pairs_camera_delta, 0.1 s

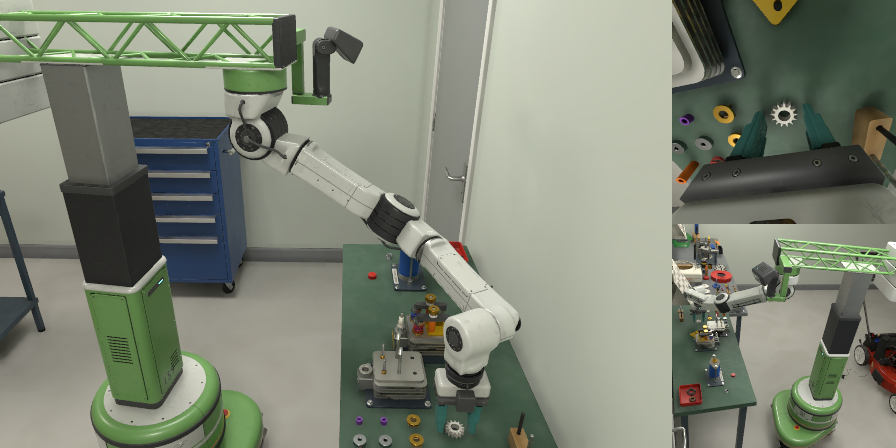R 237 396 980, -1 90 44, 100 2 -2, 51. Base. Camera 807, 0 -90 -44

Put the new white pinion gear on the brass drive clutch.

position x=+1 y=+8 z=+3 rotation rx=-0.1 ry=+0.2 rz=-0.1 grip=-10 | base forward=+0 left=+0 turn_left=+0.0
